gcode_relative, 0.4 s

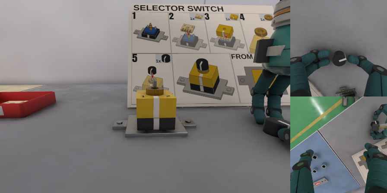R 489 -235 176, 0 0 -100, 0 100 0, 126, tips 0 -75 146, 12 74 147, -12 74 147. L 429 -47 2, 0 0 -100, -100 -7 0, 39, tips 0 29 129, 12 -28 131, -12 -28 131. Base. Camera 172 42 104, 86 44 -24, 45 -89 0

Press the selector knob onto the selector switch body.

T2 G91 G1 X0.0 Y0.0 Z0.0 A0.0 B0.0 C0.0 S24.7
T2 M100 (thumb) 0.0 -6.9 -0.8
T2 M100 (index) 0.0 7.5 0.1
T2 M100 (middle) 0.0 8.0 0.1
